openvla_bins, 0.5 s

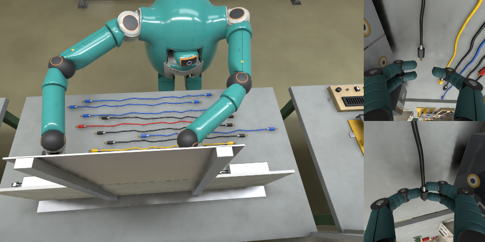R -518 199 878, -36 57 74, 3 80 -60, 8, tips 0 -15 129, 12 9 131, -12 13 132. L 92 157 895, 31 40 86, -7 -90 44, 27, tips 0 23 129, 12 -21 131, -12 -21 131. Base. Camera 931, 3 -44 -90

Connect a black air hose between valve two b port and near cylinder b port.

128 128 128 128 128 128 0 128 128 128 128 128 128 128 128 128 124 147 150 99 129 126 54 128 128 128 128 128 128 128 128 128 128 128 128
